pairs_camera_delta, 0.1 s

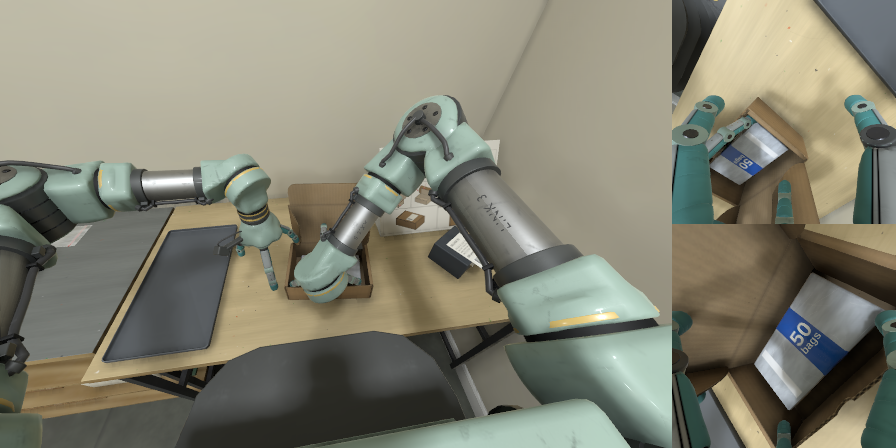R -30 111 629, -2 9 100, 4 100 -9, 142, tips 0 -103 132, 89 51 133, -89 51 133. L -168 87 573, 0 70 72, -98 -16 15, 142, tips 0 81 147, 69 -40 147, -74 -41 146. Base. Camera 609, 0 -70 -72

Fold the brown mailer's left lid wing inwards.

R: position x=-1 y=+0 z=+0 rotation rx=+0.0 ry=-0.1 rz=-0.1 index index_x=+1 index_y=+0 index_z=-1 middle middle_x=-3 middle_y=+2 middle_z=-3 | L: position x=-37 y=+4 z=-4 rotation rx=+0.0 ry=+2.9 rz=+3.0 thumb thumb_x=+0 thumb_y=+0 thumb_z=+0 index index_x=+0 index_y=+0 index_z=+0 middle middle_x=+2 middle_y=+1 middle_z=+0 | base forward=+0 left=+0 turn_left=+0.0
